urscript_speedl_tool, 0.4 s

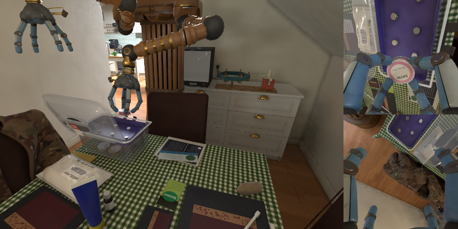R -584 50 851, 3 100 -7, -50 -4 -87, 195, tips 0 -110 179, 109 0 179, 0 109 179, -109 0 179. L -245 343 799, -14 94 -31, -40 24 89, 61, tips 0 40 178, 41 0 178, 0 -41 178, -40 0 178. Camera 572, -1 42 91, 100 1 0

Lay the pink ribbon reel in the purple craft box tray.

speedl(in_tool([0.000, 0.000, 0.000, 0.00, 0.00, 0.00]), a=5) # right
rq_move(0) # right
set_thumb([0.000, 0.000, 0.000]) # right
set_index([0.000, 0.000, 0.000]) # right
set_middle([0.000, 0.000, 0.000]) # right
set_ring([0.000, 0.000, 0.000]) # right
speedl(in_tool([0.009, -0.006, 0.051, -0.03, -0.06, 0.01]), a=5) # left
rq_move(194) # left
set_thumb([0.000, 0.000, 0.000]) # left
set_index([0.000, 0.000, 0.000]) # left
set_middle([0.000, 0.000, 0.000]) # left
set_ring([0.000, 0.000, 0.000]) # left
